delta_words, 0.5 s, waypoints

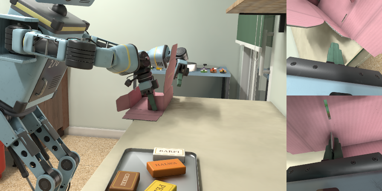R 55 331 1306, 33 94 -6, 19 0 98, 2. L 190 277 1591, -12 63 -77, -16 75 64, 0. Base. Camera 1168, 0 21 98, 100 -2 0

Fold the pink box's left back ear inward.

R left 2 down 17 near 1 tipleft 1 close 2 L left 50 down 23 near 17 tipaway 5 ccw 5 tipright 4 B500500500
